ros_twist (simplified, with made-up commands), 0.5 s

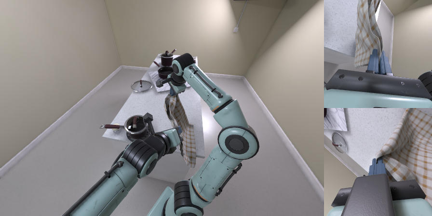R 296 -473 1261, 35 -28 -89, -87 25 -42, 2. L 134 -295 1247, 8 -85 -51, -68 -43 60, 7. Camera 10 -61 1622, 48 -54 -69, -75 -67 0

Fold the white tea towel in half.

right_twist: {linear: {x: -0.039, y: -0.004, z: 0.160}, angular: {x: -0.24, y: -0.08, z: 0.07}}
right_gripper: {position: 0.000}
left_twist: {linear: {x: -0.005, y: 0.025, z: 0.162}, angular: {x: 0.21, y: -0.28, z: -0.15}}
left_gripper: {position: 0.006}
